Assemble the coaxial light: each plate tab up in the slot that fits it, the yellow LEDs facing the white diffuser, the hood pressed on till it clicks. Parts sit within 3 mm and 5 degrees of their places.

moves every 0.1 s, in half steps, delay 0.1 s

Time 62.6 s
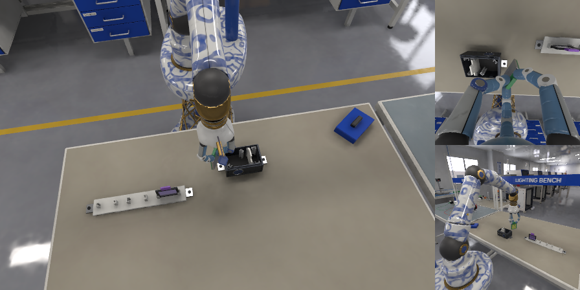C559 R496665341500600500404500529015t500497644i519509645m480509646e486574417

R588502532503460499500
R588502532503462499500
R581502528500464500500
R564502523500472500500
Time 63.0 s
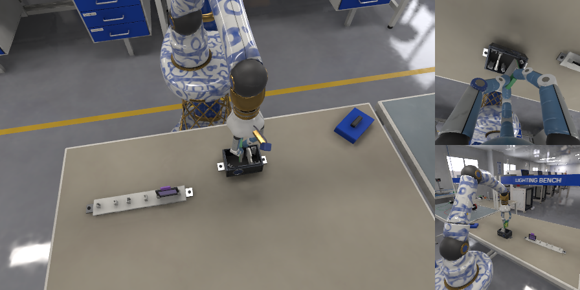C559 R512665347500600500400500505015t500497644i519509645m480509646e491574420

R547500517501480498500
R524500510501488498500
hold
hold
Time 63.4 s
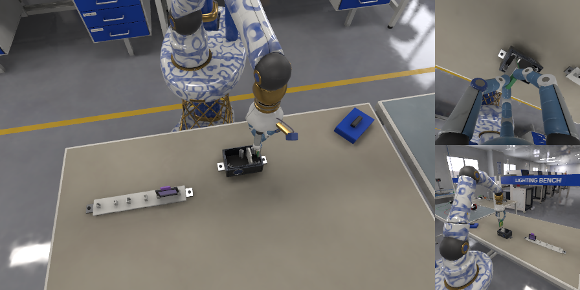C559 R524665351500600500401500486015t500497644i519509645m480509646e494574421

hold
Rm512498495
R500502500
R501516498499502502500
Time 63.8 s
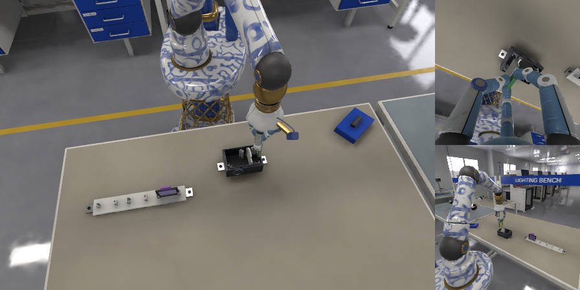C559 R525666351500600500401500485015t500497644i519509645m480509646e494574421

R501532498501502504500
R499538497501500504500
R499536497
R498530499499500502500
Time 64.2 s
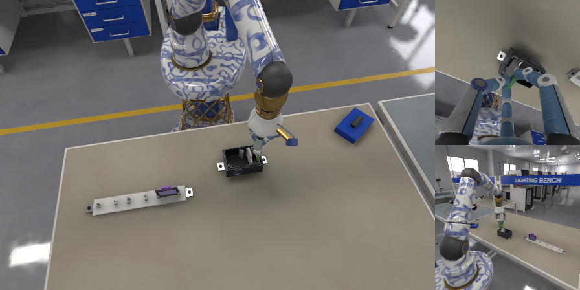C559 R525671351498600501401498486015t500497644i519509646m480509646e496576419

R500526500
R499532502
R500540500
R500540500m511498496
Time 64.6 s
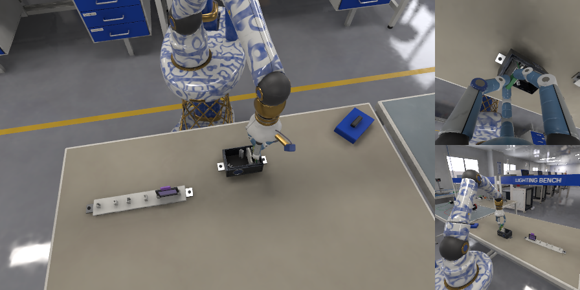C559 R524679351497600501401497486015t500497644i519509646m480509646e497578417

R500534500
R500520500
hold
hold
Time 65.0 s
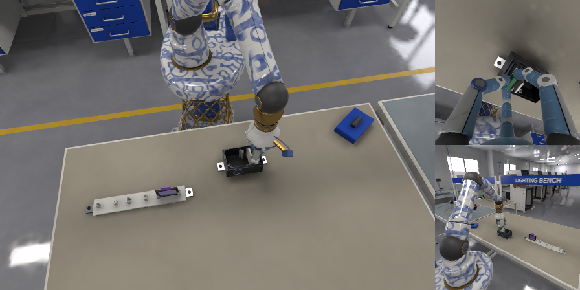C559 R524685351497600501401497486015t500497644i519509646m480509646e499580415

Rt500501499i492498497m509498497
Rt500501500i497499499m503499499
R500498500t500499500i501500500m499500500
Rt500499500i501501500m499501500
Rt500498500i502501500m499501500
Rt500497500i502502500m499502500
Rt500492501i505503500m496504500
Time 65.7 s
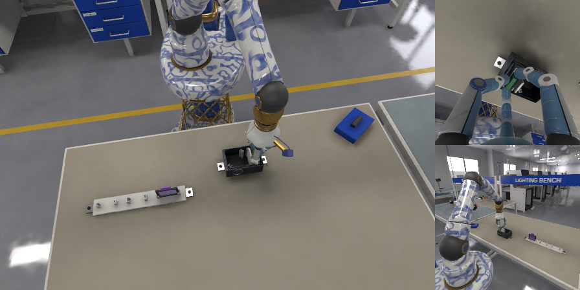C559 R525684351497600500401497486019t500495644i521510646m478510646e499580415

R500492500t500479502i509506500m491507500
R500472500t500480502i507505500
R492454498500496500500t500494502i495499501m506498501
R476446490500486500500t500503501i490496501
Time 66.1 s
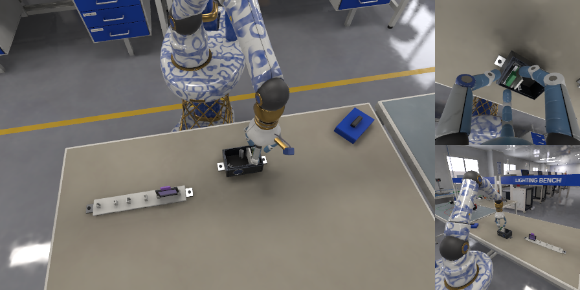C559 R524681351497600500401497485045t500476646i529515646m470516646e498579416

R459454483500474500500t500505500i490495500m511494500
R450476480500466500500t500504498i496498498m504498498
R444496478500462500500t500510496i490494495m511494495
R440504477500462500500t500499500i500499500m501500500
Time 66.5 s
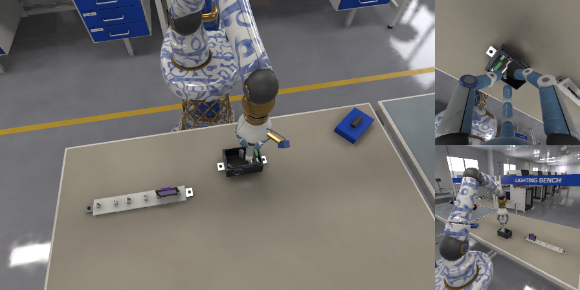C559 R516673348497600500406497467025t500482646i519511646m481511646e493576417

R439504474500462500500t500503499i494496498m507496498
R441502475500462500500t500507497i489494495m511493495
R442504477501462498500t500511495i486493493m514492493
R442504477501462498500t500494502i505503503m495503503
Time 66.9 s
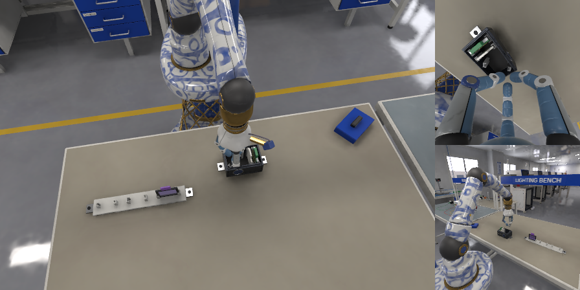C559 R504674343498600499419498442005t500489643i509505642m491505642e487576414

R440504477500460500500i510506506
R440502477500460500500t500490504
R441502475500462500500
R441504475500462500500t500499501
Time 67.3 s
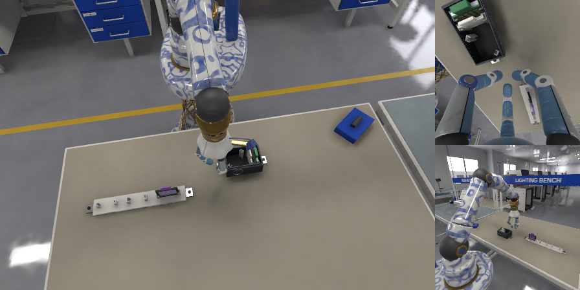C559 R493675338499600500436499423020t500481646i516509646m485509646e480577411

R442504477500462500500
R442502477498462499500
R442502477498462499500
R440504477500462500500
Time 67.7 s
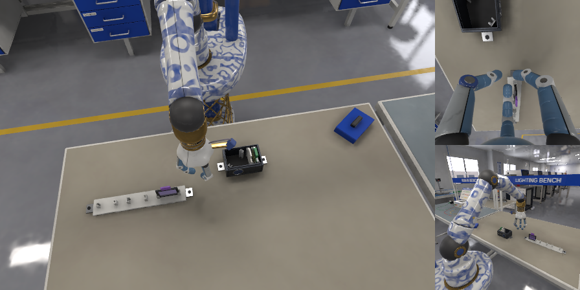C559 R479676333500600499463499407023t500480647i517510647m484510646e474579407

R440504477500462500500
R441504475500460500500
R442504477500462500500
R444504478500462500500
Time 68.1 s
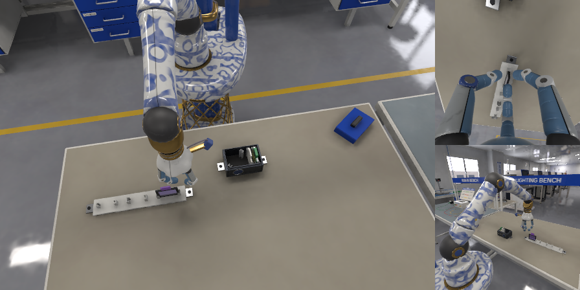C559 R467676328500600500491500400023t500480647i517510647m484510646e467582404

R448502479500466500500
R461502485500474500500
R474502490499482502500
R487500496
